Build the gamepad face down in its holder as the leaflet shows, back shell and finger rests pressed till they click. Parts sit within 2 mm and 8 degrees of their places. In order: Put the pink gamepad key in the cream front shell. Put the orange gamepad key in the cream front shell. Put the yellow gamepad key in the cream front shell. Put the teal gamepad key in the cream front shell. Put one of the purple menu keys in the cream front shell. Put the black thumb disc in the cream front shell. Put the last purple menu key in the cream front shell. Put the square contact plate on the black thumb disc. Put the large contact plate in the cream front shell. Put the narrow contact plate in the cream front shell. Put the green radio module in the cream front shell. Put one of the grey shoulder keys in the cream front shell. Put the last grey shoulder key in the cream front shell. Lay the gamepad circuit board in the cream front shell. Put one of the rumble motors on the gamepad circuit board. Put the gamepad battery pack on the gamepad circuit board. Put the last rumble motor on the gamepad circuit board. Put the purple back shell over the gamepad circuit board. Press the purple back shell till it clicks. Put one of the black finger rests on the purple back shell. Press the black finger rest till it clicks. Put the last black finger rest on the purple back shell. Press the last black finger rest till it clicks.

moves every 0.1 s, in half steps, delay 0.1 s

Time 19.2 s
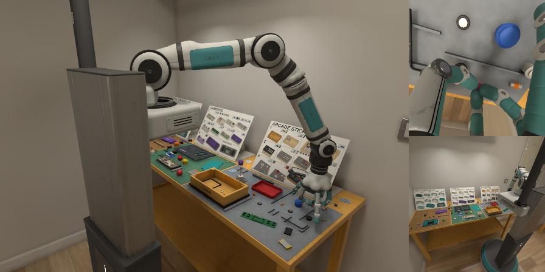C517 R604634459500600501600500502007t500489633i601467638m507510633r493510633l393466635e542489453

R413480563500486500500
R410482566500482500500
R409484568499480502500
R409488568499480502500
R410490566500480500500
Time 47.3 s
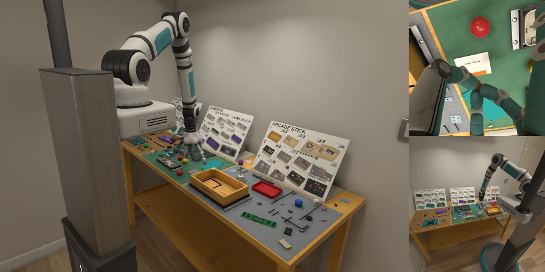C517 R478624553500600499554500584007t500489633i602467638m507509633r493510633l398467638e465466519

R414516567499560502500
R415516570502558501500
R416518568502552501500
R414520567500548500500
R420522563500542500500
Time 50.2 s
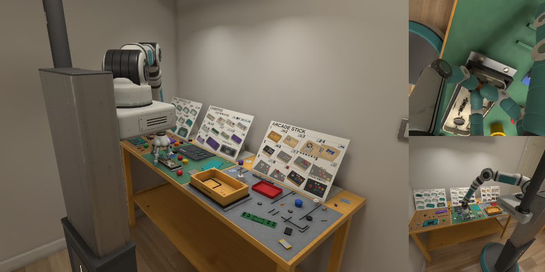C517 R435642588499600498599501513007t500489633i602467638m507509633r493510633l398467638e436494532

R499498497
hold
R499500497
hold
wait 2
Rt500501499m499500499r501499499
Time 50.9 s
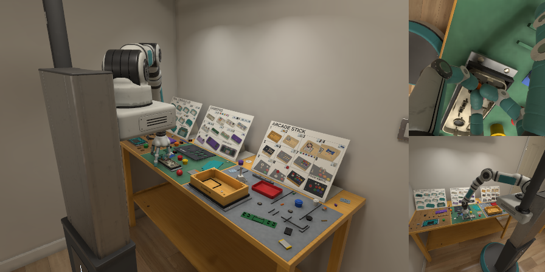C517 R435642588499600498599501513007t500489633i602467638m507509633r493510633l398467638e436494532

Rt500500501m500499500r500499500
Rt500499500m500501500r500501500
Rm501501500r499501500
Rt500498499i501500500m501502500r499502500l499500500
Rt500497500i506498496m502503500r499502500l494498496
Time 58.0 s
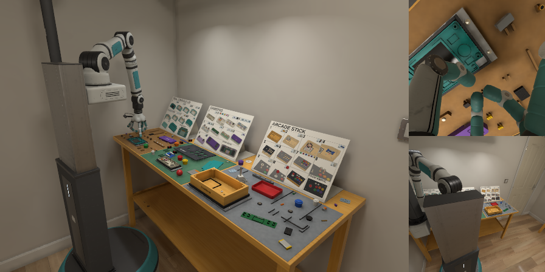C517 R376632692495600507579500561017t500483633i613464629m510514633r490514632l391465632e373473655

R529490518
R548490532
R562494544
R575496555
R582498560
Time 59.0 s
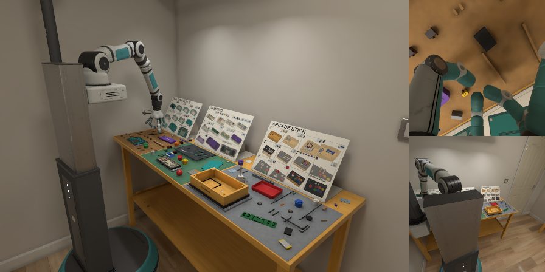C517 R408632717494600507579500561017t500483633i613464629m510514633r490514632l391465632e389488655

R552510537
R537510525
R522510515
R509506504
R503502499
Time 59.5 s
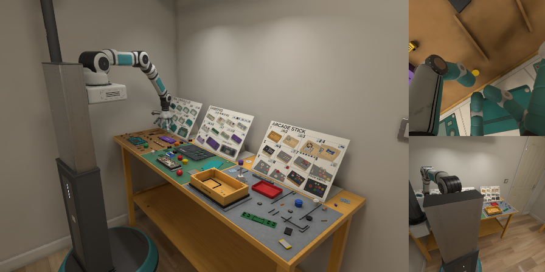C517 R421635726494600507579500561017t500483633i613464629m510514633r490514632l391465632e394502655

hold
hold
R500508496
R500520496
R500528496
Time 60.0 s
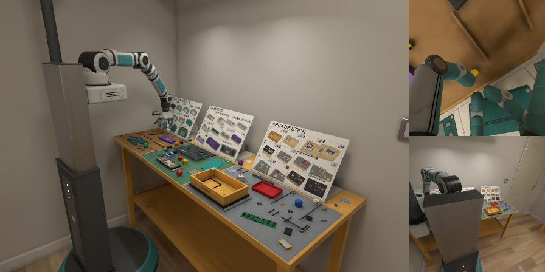C517 R421637727495600507579500561017t500483633i613464629m510514633r490514632l391465632e394503655

R501526496
R500524496
R499518497
R498512499
R498508499
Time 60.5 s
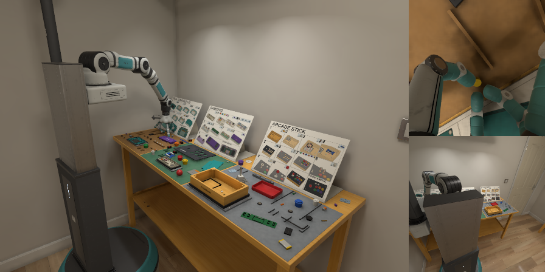C517 R421644726495600507579500561017t500483633i613464629m510514633r490514632l391465632e394510655

hold
R501500498l498499498
Rl498499498
Rl497499497
Rl497499497
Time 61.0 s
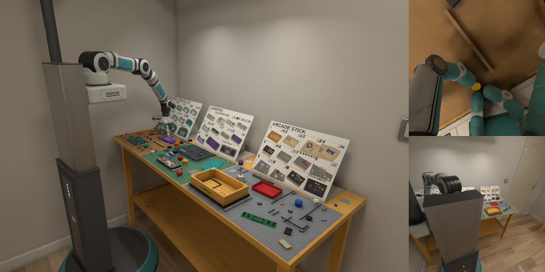C517 R421645727495600507579500561017t500483632i613464629m510514633r490514632l390464632e394512655

Rt500503500m498497500r502497500
Rt500505500m497496500r503496500
Rm497496500
R500498496t500505500m497496500r503496500
Rt500505500m497496500r503496500
Rt500499500m497496500r500499500
Rt500499499r500500499
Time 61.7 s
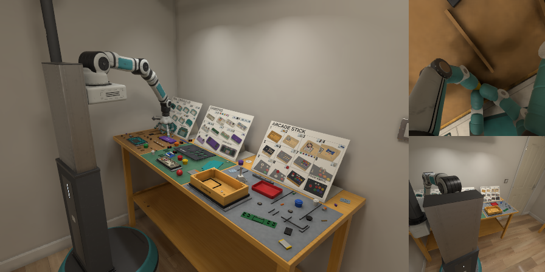C517 R421645727495600507579500561007t500489633i613464629m507509633r493510634l390464631e394512655

Rt500503497i498500502m498498497r502497497l499500499
R501498498t500505498i495501505l501500501
R499494497t500504498i494502505m499500498l502501502
R499488497t500504498i496501504m498499498l503501502
R501482498i497501502
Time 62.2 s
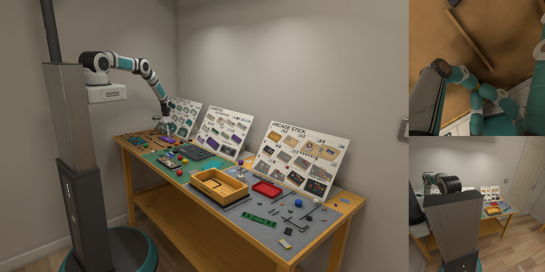C517 R421645726495600507579500561007t500488633i609465633m506508633r493510633l390464632e394512655

R501478498i496501503l502501501
R500476496l505501503
R499476497i496501503l505502504
R500478496
R501482498
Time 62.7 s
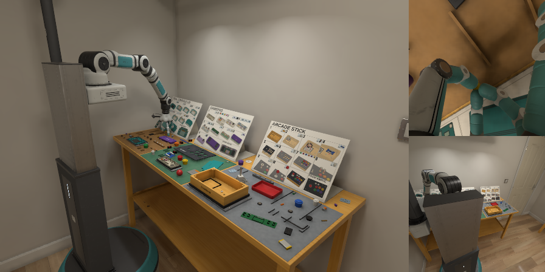C517 R421640726495600507579500561007t500488633i604466637m506508633r493510633l396466636e394506655

hold
hold
R501488481
R504478463500502500500
R507474438
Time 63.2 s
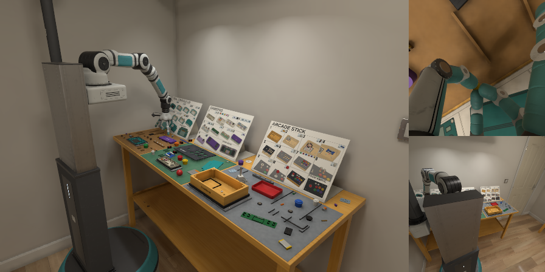C517 R421638725495600507579500561007t500488633i602467638m506508633r493510633l398467638e395502655

R509480416498504499500
R511482399498506499500
R513484389498506499500
R513486385498508499500
R513488385498510499500
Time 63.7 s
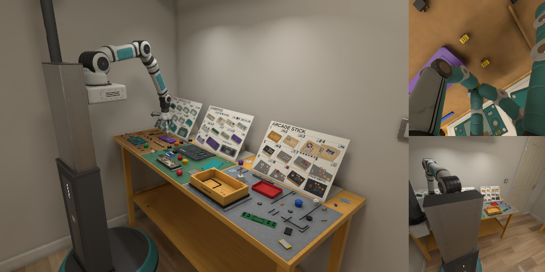C517 R423633706495600507582500558007t500488633i602467638m506508633r493510633l398467638e400484649

R513490385496510500500
R513492385496510500500
R512492387496510499500
R512494387498510499500
R513494385498510499500
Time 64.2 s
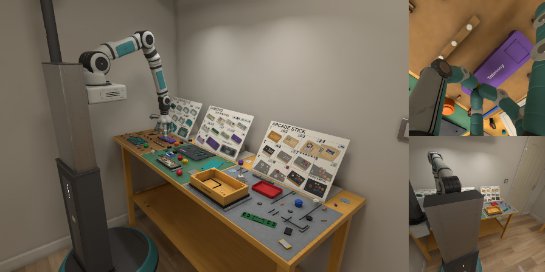C517 R427630672497600505587501549007t500488633i602467638m506508633r493510633l398467638e408472640

R515496384496512499500
R513498385496512499500r501496497
R511498390498510499500
R507498421498506499500
R503500454498504499500
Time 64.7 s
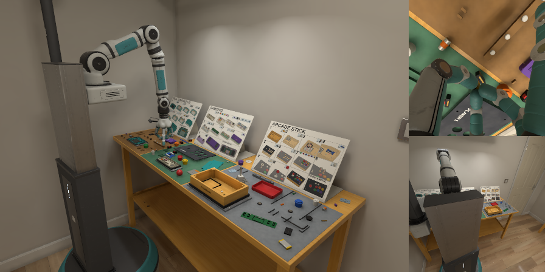C517 R431629641498600503592501540007t500488634i602467638m506508633r492509633l398467638e418466626

R499502470
R498502471499502497500
R500500472
R500500472500502500500
R501500470500502500500r503498498
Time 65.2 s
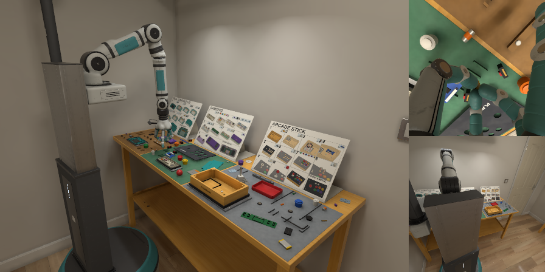C517 R432629632499600502593500538007t500488634i602467638m506508633r491509633l398467638e422466622

R501500470500502500500
R502500473
R501500477501502498500
R500500478501504498500
R500500478
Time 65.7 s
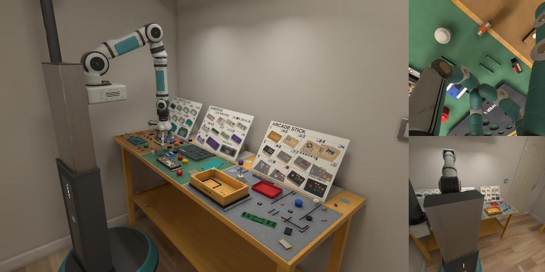C517 R433629625499600501593501536007t500489633i602467638m506509633r492509633l398467638e424466618

R500502478
R500502478
R498500478503502499500
R498500478e513500484
R498500478503502499500e516502487
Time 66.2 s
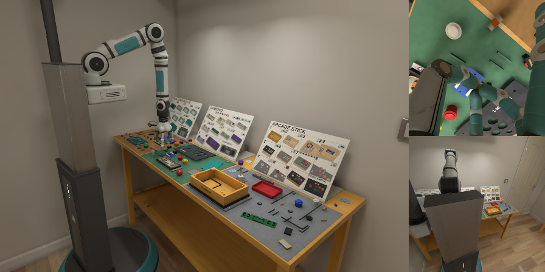C517 R434630620499600501594501534007t500489633i602467638m506509633r492509633l398467638e426466614

R501506475
R502518467
R504514463501502498500
R506512451501504496500m499498498r504498497
R508512424500506496500
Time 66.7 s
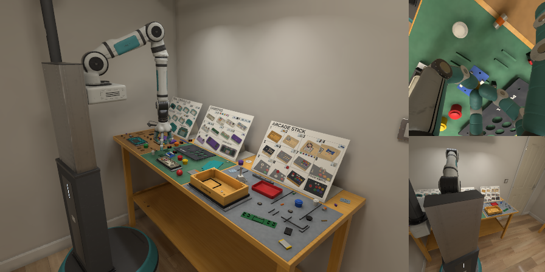C517 R434629618498600502594501533007t500489633i602467638m506509633r492509633l398467638e427465612

R512512397499506497500
R515512385499506497500
R511508410
hold
R500498489
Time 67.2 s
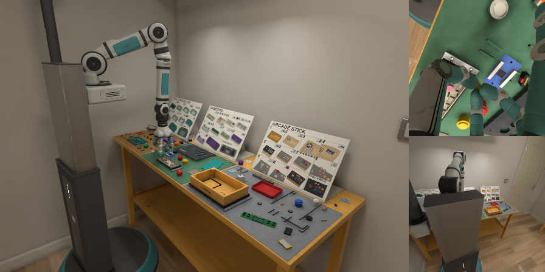C517 R436632600499600502596500530007t500489633i602467638m507508633r493510633l398467638e435467598

R499498504500500500500
hold
hold
hold
hold
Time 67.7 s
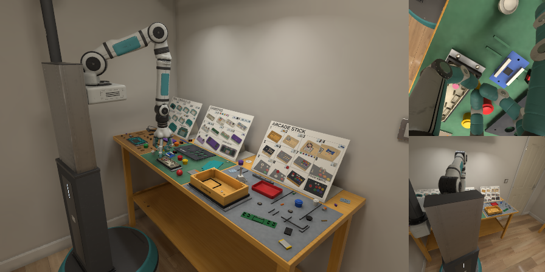C517 R436632599499600502596500529007t500489633i602467638m507508633r493510633l398467638e435467597

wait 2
R498500499
hold
Rm497498498r503497498
R498498499
R500494500501500498500
R507480503503500497500
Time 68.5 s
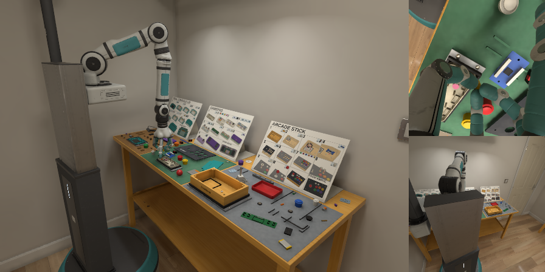C517 R436632599499600502596500529007t500489633i602467638m507508633r493510633l398467638e435467597

R512466507508502497500
R514460508508502495500
R510460506508500497500
R507460503507500498500
R506460502507500498500
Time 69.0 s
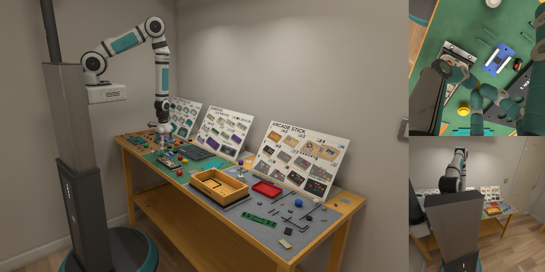C517 R439624601502600508596496529007t500489633i602467638m507509633r493510633l398467638e432460594

R502462501506500500500
R501462498506500502500
R496462494
R492462493503500503500
R492464488
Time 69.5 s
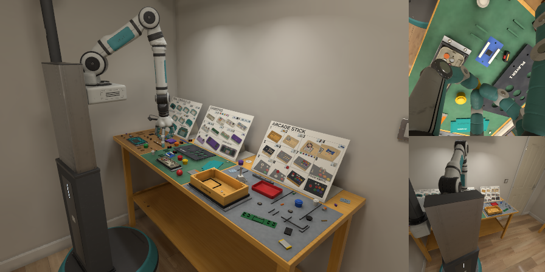C517 R440613601502599513596494528007t500489633i602467638m507509633r493510633l398467638e426450590

R491464484499500504500
R492464482497500503500
R491466479497500503500
R489468474495502502500
R492468471491502501500
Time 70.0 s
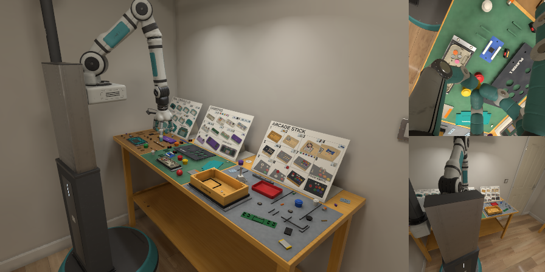C517 R438603597499599512596497528007t500489633i602467638m507509633r493510633l398467638e419441585

R493468467489500500500
R494468466489500500500
R497468463488502498500
R499472465488502497500
R500482478
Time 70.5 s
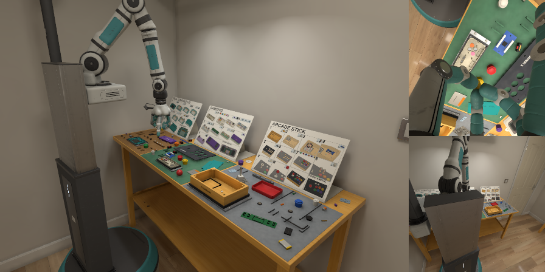C517 R437595588500600503596499527007t500489633i602467638m507509633r493510633l398467638e410434582

hold
R501500498498500499500
R500500500
hold
hold
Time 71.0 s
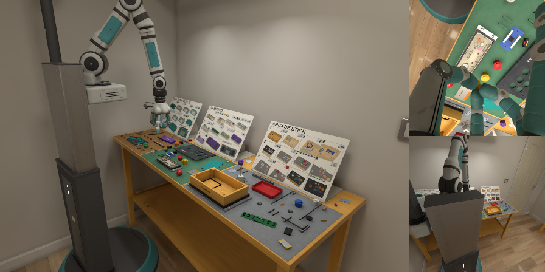C517 R437593585501600500596500527007t500489633i602467638m507509633r493510633l398467638e408432581

R498500499
R498506499e501508498
R499518497e499520497
R499530497e499532497
R498540499e503540499
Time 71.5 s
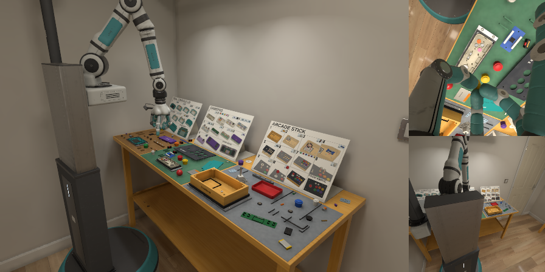C517 R437596585501600500596500527007t500489633i602467638m507509633r493510633l398467638e409434581

R498550499e510548502
R498550499e508548501
R500544500e503544499
R500538500e498540499
R499538497e498540499
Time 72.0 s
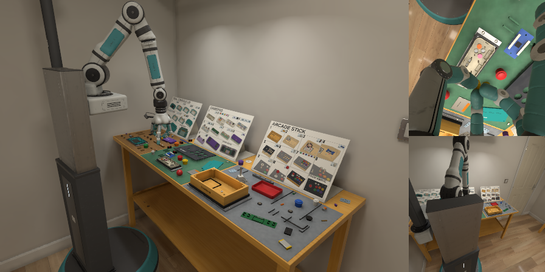C517 R437609585500600500596500527007t500489633i602467638m507509633r493510633l398467638e410447582

R499540497e499540497
R498540499e498542499
R498542499e500542500
R498540499e500542500
R500540500e500540500
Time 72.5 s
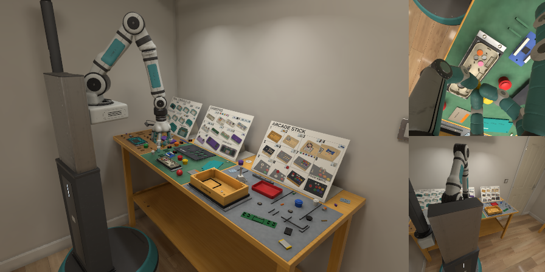C517 R437620585501600499596500527007t500489633i602467638m507509633r493510633l398467638e410458582

R500538500e498540499
R499538497e498540499
R499536497e496538499
R498532499e492534499
R498520499e488524497
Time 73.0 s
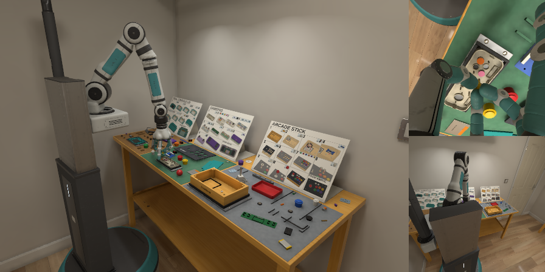C517 R437631585501600499596500527007t500489633i602467638m507509633r493510633l398467638e410469582

hold
hold
hold
hold
hold
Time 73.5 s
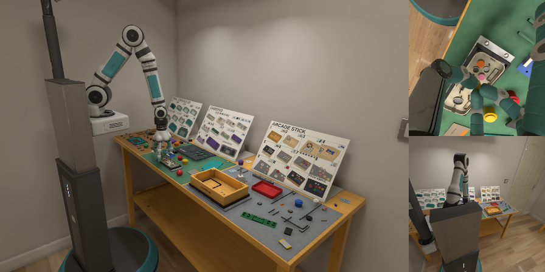C517 R437633585501600500596500527007t500489633i602467638m507509633r493510633l398467638e408472581

R500516500502500501500
R501530498504500501500
R501532498
R500526500501500498500
R498514499
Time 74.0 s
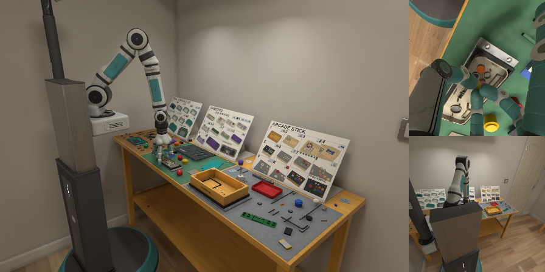C517 R437638585500600501596500527007t500489633i602467638m507509633r493510633l398467638e413476581

R498504499
hold
hold
R498500499499500502500
R499500497497500503500
R499502497
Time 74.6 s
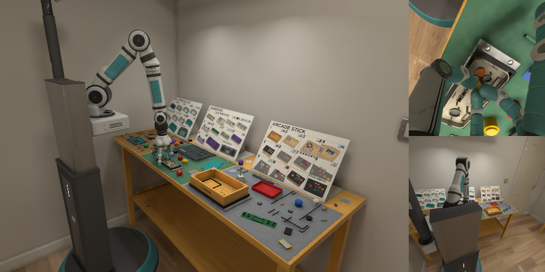C517 R437640585500600501596500527007t500489633i602467638m507509633r493510633l398467638e415478582

R499504497497500501500
R499504497
R498504499
R498504499
hold
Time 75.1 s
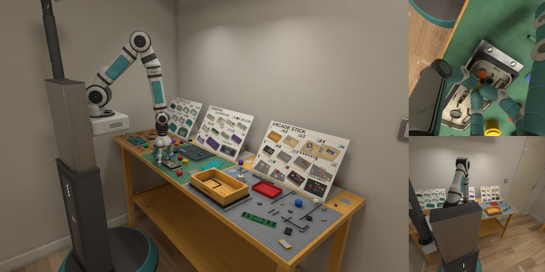C517 R437641585499600499596502527007t500489633i602467638m507509633r493510633l398467638e416479583

hold
R501500498m497498499r502496497
hold
R498502499
hold
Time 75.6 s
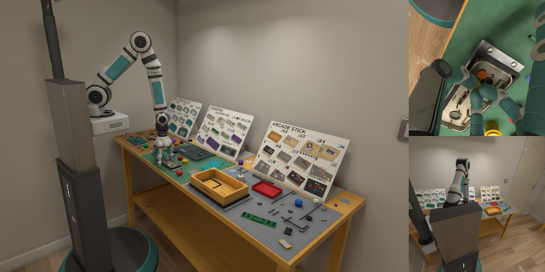C517 R437641585499600499596502527007t500489633i602467638m507509634r493510633l398467638e417479583

hold
hold
Rt500501499m499499498r502498498
Rt500500499m500499500r500499500
Rt500499500m500501500r500501500
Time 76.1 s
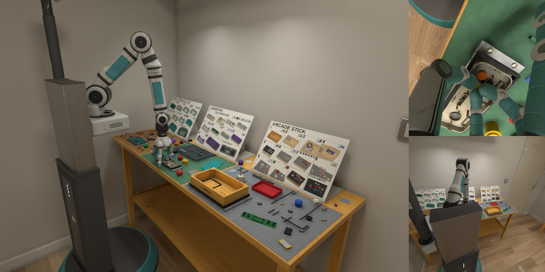C517 R437642585499600499596502527007t500489633i602467638m507509634r492509633l398467638e417479583

Rt500499500m501501500r499501500
Rt500498500i501500500m501502500r499502500l499500500
Rt500498500i505498496m502503500r499502500l494498496
Ri507498494m501502499l492497494
Ri504499496r500501499
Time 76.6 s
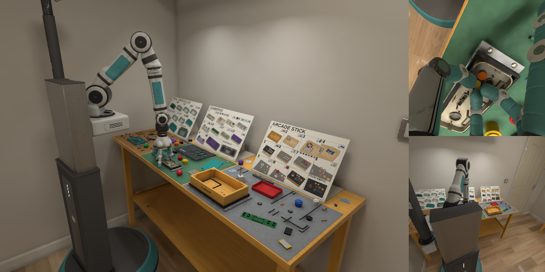C517 R437642585499600499596502527011t500486633i605466636m508511634r491511633l395466636e417479583

hold
R498494499t500500499l496499496
R498488499
R498484499i505498496
R499480497
R499476497i505498496
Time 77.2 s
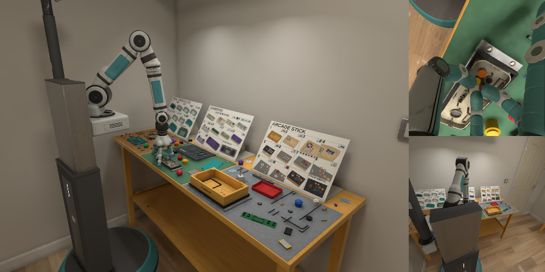C517 R437640585499600499596502527012t500486632i605466636m509511633r491511632l391465633e415478582

R498476499i504499496
R498476499i504499496
R498482499
Ri502499498
hold
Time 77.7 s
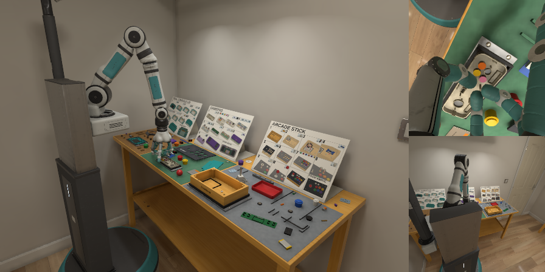C517 R437634585499600499596502527012t500486632i608465633m509511633r491511632l392465633e410473582

hold
Ri505499495
R500496500t500498500i506498494m501502500r499501500
R501482503500498500500t500497500r499502500
R504466512500494500500i504499496
R507454531499484502500i504499496m501501500
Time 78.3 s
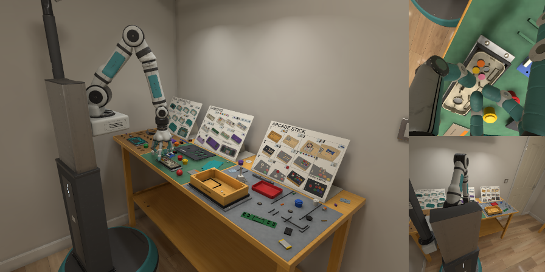C517 R437631586499600499596502528015t500484632i609464632m509513633r491513632l392465633e408472582

R512448552499472502500
R516450569500458504500i504499496
R516456575500446506500
R515466572499440508500
R511474566499440508500
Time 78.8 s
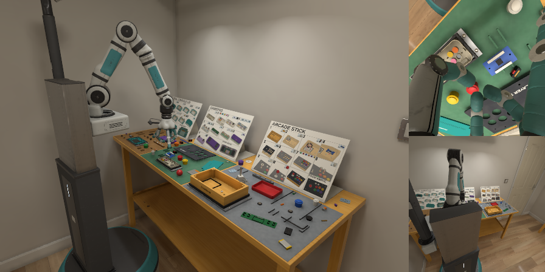C517 R441619602496600497579505561017t500483632i609465633m510513633r490513632l392465633e398467587

R508480561501440509500
R508482557503440508500
R507484554503440508500
R506486552503440510500
R504488551505440510500
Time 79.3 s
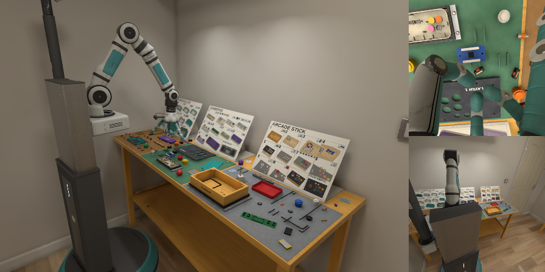C517 R443614619491599493533510594017t500483632i609465633m510513633r490513632l392465633e397468594

R504490551505440510500
R506490552505440510500
R507490554505440510500
R508490557506440511500
R510490562508442512500
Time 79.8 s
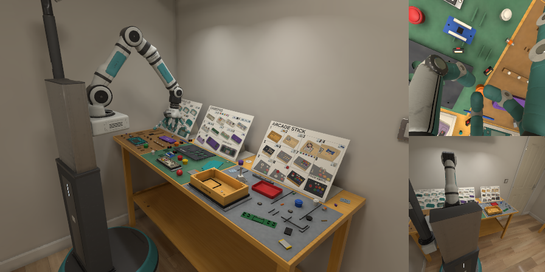C517 R445611634486598490475506597017t500483632i609465633m510513633r490513632l392465633e399472602

R516492569508442512500
R524494576508442512500
R537496585507450509500
R549498590505460508500
R556498582504472506500
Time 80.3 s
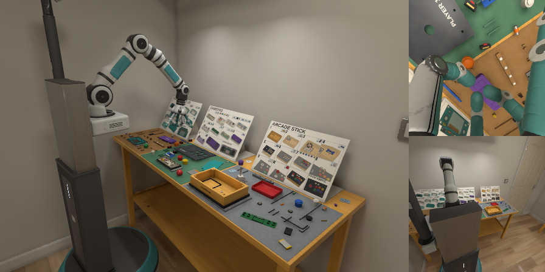C517 R452610655481597487431496572017t500483632i609465633m510513633r490513632l392465633e404480612

R560500571505484504500
R558500555504492501500
R549500540
R536500529
R525500518
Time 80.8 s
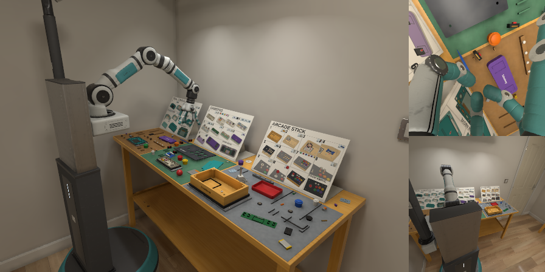C517 R467610672479597486423492563017t500483632i609465633m510513633r490513632l392465633e413495622

R514498508
hold
hold
R499498497500498500500
hold
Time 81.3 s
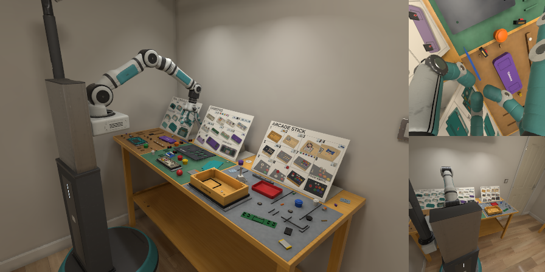C517 R470610674480597487423492563017t500483632i609465633m510513633r490513632l392465633e415499624

hold
R505498491
R511498483
R512498481
R511498483
